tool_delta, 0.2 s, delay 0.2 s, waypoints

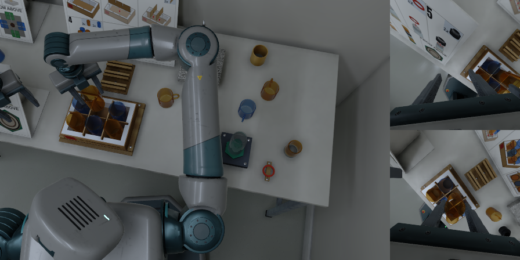R -325 966 449, 0 100 0, 83 0 55, 57. L -534 963 393, 0 100 0, 83 0 55, 83. Base. Camera 1150, 1 95 32, 100 -1 0

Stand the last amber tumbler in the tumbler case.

R500502553501500499490 L500500500500501501500 B500500500
